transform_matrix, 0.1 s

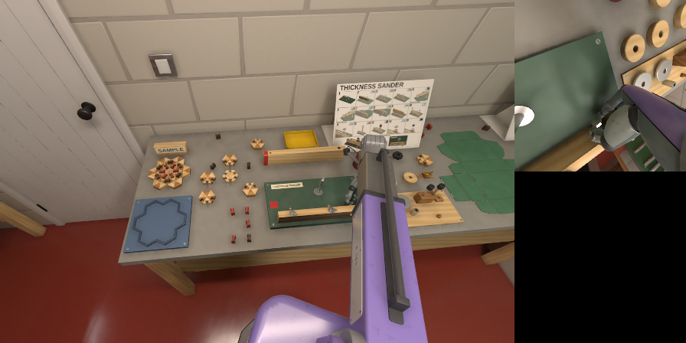R 567 17 47, -74 32 -59, 29 -64 -71, 4, tips 15 32 122, 16 65 123, 6 36 87, -9 32 78, -18 32 70. Base. Camera 27 196 829, 57 20 -80, 33 -94 0
matrix: 0.599 0.293 -0.745 0.567 0.704 -0.637 0.315 0.017 -0.382 -0.713 -0.588 0.047; gripper: 0.004; thumb: 0.015 0.032 0.122; index: 0.016 0.065 0.123; middle: 0.006 0.036 0.087; ring: -0.009 0.032 0.078; little: -0.018 0.032 0.070
base: 0.000 0.000 0.000

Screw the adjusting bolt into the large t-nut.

matrix: 0.601 0.296 -0.742 0.567 0.699 -0.646 0.308 0.017 -0.388 -0.703 -0.595 0.047; gripper: 0.000; thumb: 0.015 0.039 0.120; index: 0.016 0.059 0.122; middle: 0.006 0.036 0.084; ring: -0.009 0.031 0.076; little: -0.017 0.032 0.069
